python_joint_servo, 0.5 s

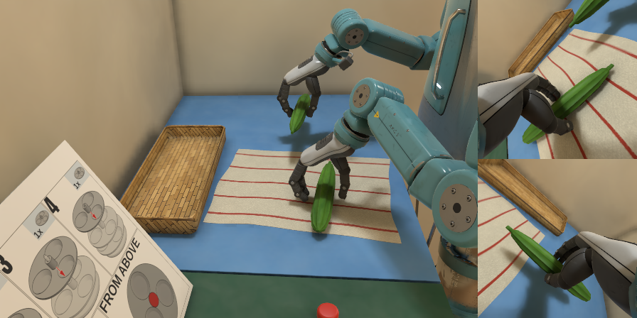R joints 1 21 -20 125 2 -81 28, 398 -195 89, 0 0 -100, 100 0 0, 30, tips 15 23 124, 21 68 125, 4 69 125. L joints 12 18 -60 115 -11 -88 61, 314 49 23, -11 0 -99, -99 1 11, 58, tips 15 -11 124, 21 -84 125, 4 -83 125. Torso joints 384. Base. Camera 256 811 528, 25 -84 -49, -96 -26 -6
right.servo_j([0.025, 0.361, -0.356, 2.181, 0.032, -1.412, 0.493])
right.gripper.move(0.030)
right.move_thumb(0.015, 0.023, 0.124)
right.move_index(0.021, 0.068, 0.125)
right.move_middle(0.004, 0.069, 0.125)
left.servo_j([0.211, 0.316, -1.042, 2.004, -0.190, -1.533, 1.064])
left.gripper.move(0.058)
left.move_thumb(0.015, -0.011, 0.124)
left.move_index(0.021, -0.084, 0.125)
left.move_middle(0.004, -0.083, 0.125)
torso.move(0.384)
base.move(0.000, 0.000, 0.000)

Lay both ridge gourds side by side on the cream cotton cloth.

right.servo_j([0.026, 0.360, -0.356, 2.182, 0.031, -1.414, 0.493])
right.gripper.move(0.016)
right.move_thumb(0.016, 0.037, 0.121)
right.move_index(0.021, 0.059, 0.123)
right.move_middle(0.004, 0.065, 0.124)
left.gripper.move(0.039)
left.move_thumb(0.015, -0.020, 0.124)
left.move_index(0.021, -0.074, 0.125)
left.move_middle(0.004, -0.073, 0.125)
